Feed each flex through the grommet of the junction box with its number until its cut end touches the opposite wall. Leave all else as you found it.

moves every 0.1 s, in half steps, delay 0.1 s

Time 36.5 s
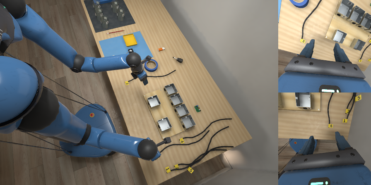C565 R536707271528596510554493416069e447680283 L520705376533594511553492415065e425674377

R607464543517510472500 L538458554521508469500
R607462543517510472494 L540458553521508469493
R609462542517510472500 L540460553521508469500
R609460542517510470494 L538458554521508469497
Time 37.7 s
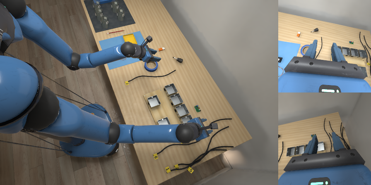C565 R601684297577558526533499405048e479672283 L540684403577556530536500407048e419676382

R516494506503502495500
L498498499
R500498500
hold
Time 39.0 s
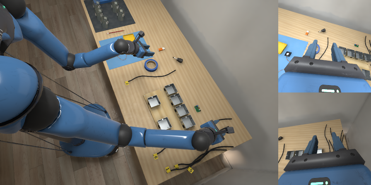C565 R615679292573557538546500411048e496661278 L524681413571556542551500414048e408679382

R531484485500488500500 L417484560500474500500
R520488488500492500500 L415486559500474500500
R509494493 L415486559500472500500
R501496498500498500500 L415484559501472502500
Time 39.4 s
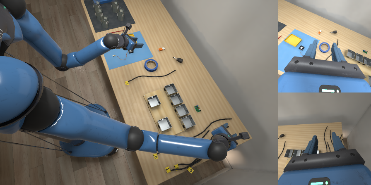C565 R621676288570557543553500415048e502655275 L506678426562556555567499425048e398680382

R500498500 L415484559501474502500
L415486559500474500500
L415486559500472500500
L414484557501472502500
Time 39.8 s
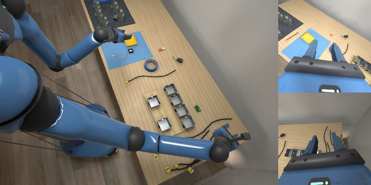C565 R621676288569557544553500415048e502654275 L487675439550557566580499440048e390681381

L414484557501474502500
L414486557500474500500
L414486557500472500500
L412486557501472502500
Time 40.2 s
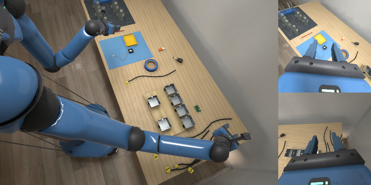C565 R621676288569557544553500415048e502655275 L468671452536557574590499457048e386681379

L412484557501474502500
L414484557500474500500
L414484557500472500500
L414486555501472502500
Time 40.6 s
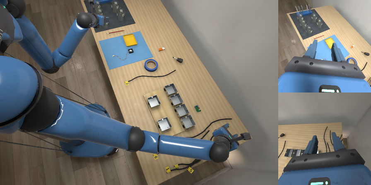C565 R621676288569557544553500415048e502655275 L449668464520557579597499476048e386681378

L415486554501474502500
L417486554501474502500
L426486547500478500500
L438488540500482500500
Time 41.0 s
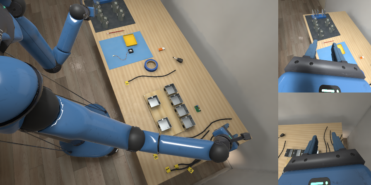C565 R621676288569557544553500415048e502655275 L431665476505558582600500495048e389681380

L454492529501486502500
L470494519501490502500
L484496509
hold
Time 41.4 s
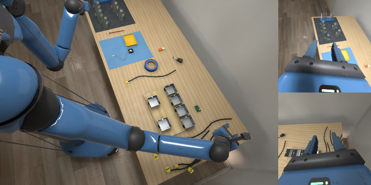C565 R621676288569557544553500415048e502655275 L422664481497558582600500504048e390681382

L500498500502498499500
L500500500
hold
hold
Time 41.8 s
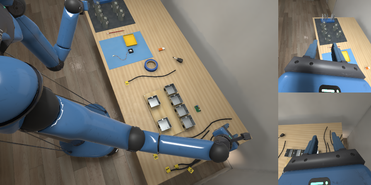C565 R621676288569557544553500415048e502655275 L422663481496557582600500505048e390681382

R500502500 L500502500
R500508500e500510500 L500510500e501510502
R500518500e500522500 L500520500e501522504
R500530500e500532500 L500528500e503532503
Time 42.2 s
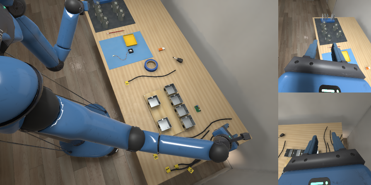C565 R621678288569557544553500415048e502657275 L422665481496557582600500505048e390683382

R500536500e500538500 L500536500e501538502
R500544500e500542500 L500544500e499542498
R500552500e498544501 L500552500e496542493
R500550500e498542501 L500550500e496542495
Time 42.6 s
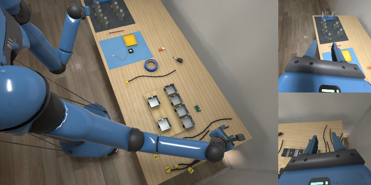C565 R621687288569557544553500415048e502666275 L422674481496557582600500504048e390692381

R500544500e500542500 L500542500e499540498
R500540500e500540500 L498540501e500540500
R498540501e500540500 L498540501e500540500
R498536501e500540500 L500538500e501540502
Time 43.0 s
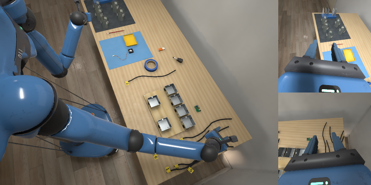C565 R621697288569557544553500415048e502675275 L422684482496557582600500504048e389701380

R500538500e500540500 L500540500e501540502
R500542500e500540500 L499542498e500540500
R500540500e500542500 L499540498e501540502
R500538500e500542500 L500538500e501542502
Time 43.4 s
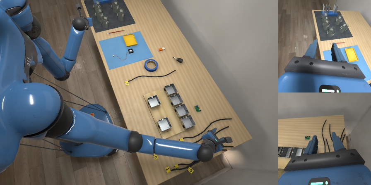C565 R621706288569557544553500415048e502684275 L422694481496557582600500504048e389710380

R500540500e500542500 L500540500e501542502
R500542500e500542500 L500542500e501542502
R500540500e500542500 L500540500e501542502
R499540498e500542500 L500542500e501542502
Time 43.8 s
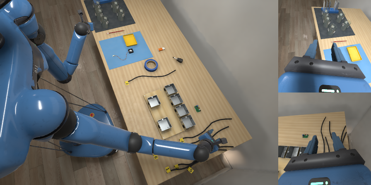C565 R621715288569557544553500415048e502694275 L422703481496557582600500504048e389720381

R499542498e500542500 L500542500e500542500
R498542501e500542500 L498540501e501542502
R498540501e500542500 L498540501e501540502
R500538500e500540500 L500540500e501540502
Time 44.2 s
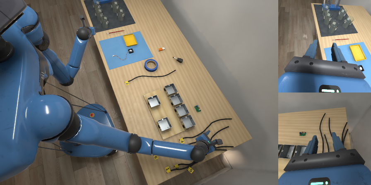C565 R621725288569557544553500415048e502703275 L422712481496557582600500504048e389729381

R500536500e500540500 L500538500e501540502
R500532500e500540500 L500532500e504540505
R500524500e502534499 L499522498e505534509
R500512500e502518499 L500512500e504520505
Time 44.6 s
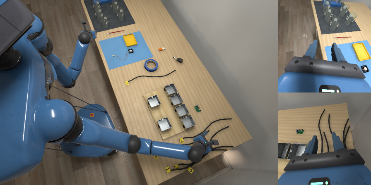C565 R621733288569557544553500415048e502711275 L422720481496557582600500504048e390738382

hold
hold
hold
hold
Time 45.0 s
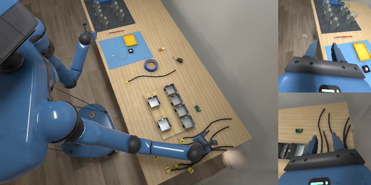C565 R621733288569557544553500415048e502712275 L422721482496557582600500504048e390738382

hold
R500510500500500500488
R500520500500500500476
R499532498
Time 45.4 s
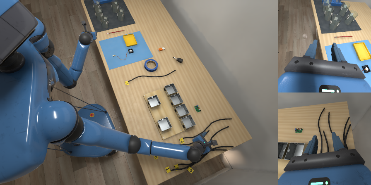C565 R621736288569557544553500415045e502712275 L422721482496557582600500504048e390738382

R498544499500500500477
R498552499
R499552498
R499550498
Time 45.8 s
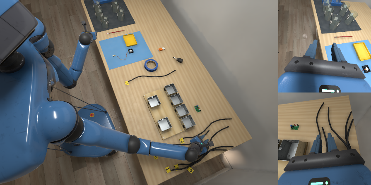C565 R621746288569557544553500415022e501713275 L422721482496557582600500504048e390738382

R498544501
R498530501
R500518500
R500508500
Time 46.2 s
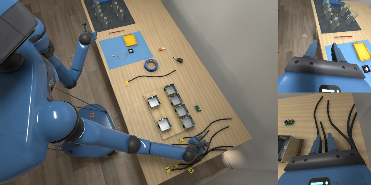C565 R621753288569557544553500415022e502713275 L422721482496557582600500504048e390738382

hold
R500500500
hold
R500500500
R500504500
R499508498
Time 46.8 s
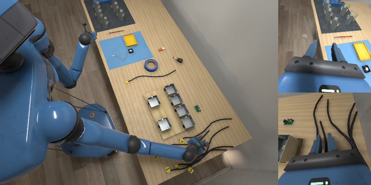C565 R621754288569557544553500415022e502713275 L422721482496557582600500504048e390738382

R499508498
R500508500
R498506501
R498504501
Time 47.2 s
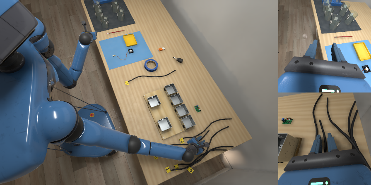C565 R621756288569557544553500415022e502712275 L422721482496557582600500504048e390738382

R500504500
R500506500
R500504500
R500506500
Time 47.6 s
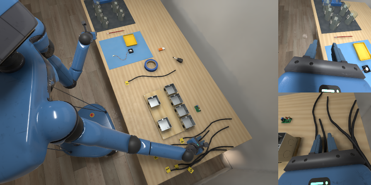C565 R621757288569557544553500415022e502712275 L422721482496557582600500504048e390738382

R500508500
R500510500
R502502499500500500500
R500502500
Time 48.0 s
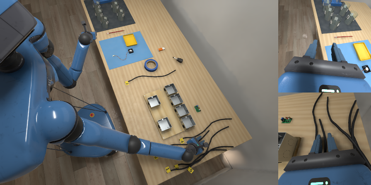C565 R621757288570557544553500415022e502712275 L422721482497557582600500504048e390738382

hold
hold
hold
hold
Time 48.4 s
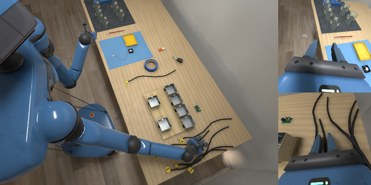C565 R621757288570557544553500415022e502712275 L422721482497557582600500504048e390738382

R500502500499498502500
hold
R500502500499500502478
hold
